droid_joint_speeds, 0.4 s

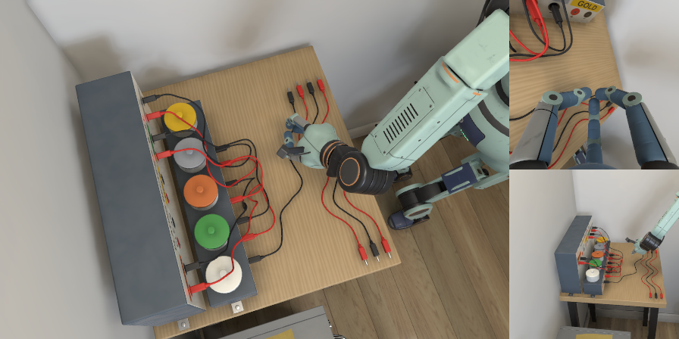R joints -21 30 104 112 -61 17, 512 -6 108, 30 -71 -63, -68 -63 38, 7, tips 0 -13 145, 9 5 144, -9 5 144. Torso joints 229. Camera 668 385 1026, -6 -33 -94, -97 22 -2

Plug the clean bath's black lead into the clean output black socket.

[0.32, 0.20, -0.18, 0.41, -0.20, 0.19, 0.89, 0.000, 0.003, 0.000, 0.000, 0.000, 0.000, 0.000, 0.000, 0.003, 0.000]
